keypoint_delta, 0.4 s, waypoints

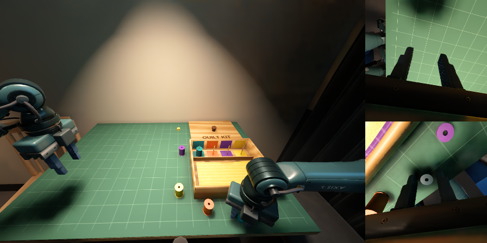R 179 447 167, 0 100 0, 87 0 -49, 33. L -340 294 248, 0 100 -1, -3 1 100, 44. Base. Head -1 31. Camera 1259, 0 52 86, 100 0 0

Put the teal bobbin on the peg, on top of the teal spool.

R500500500504500498496500502 L500500500 B500500500
